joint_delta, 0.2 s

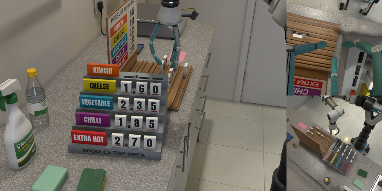R joints 110 63 -94 130 105 -95 -5, 446 -247 189, 0 0 -100, 31 95 0, 41, tips 0 -27 199, 23 14 199, -23 13 199. Torso joints 403. Base. Camera 227 921 728, 22 -84 -49, -97 -26 0

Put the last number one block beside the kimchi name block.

R486585493501467487301501t500500499i501500499m499501500
